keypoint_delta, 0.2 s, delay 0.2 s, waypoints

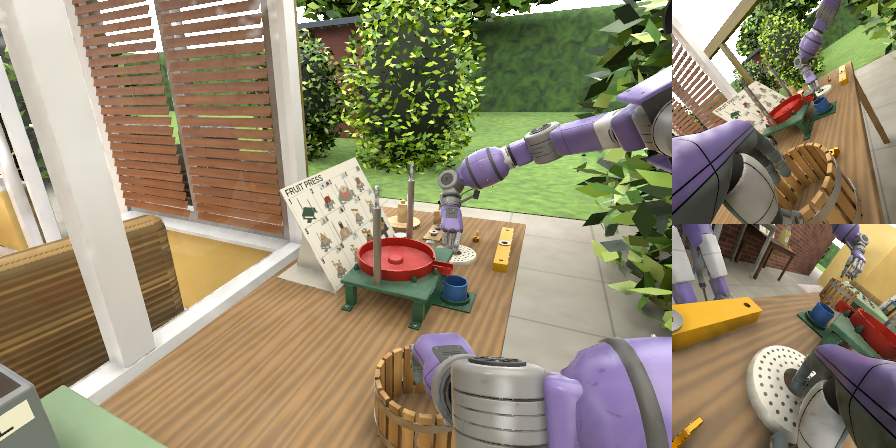R 348 531 1076, -1 100 -5, -23 -5 -97, 29, tips 16 17 107, 16 77 107, 6 44 74, -10 40 66. L 123 391 373, -1 95 32, 3 32 -95, 38, tips 15 -20 125, 21 -73 125, 4 -74 125, -13 -74 121. Base. Camera 529, -2 37 93, 100 4 0

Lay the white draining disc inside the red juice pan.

R500501500495500480504502518t500511498i502488497m500500497r500500497 L500500501499499504499502496t500500499i500500500m501500500r500500500 B500501500
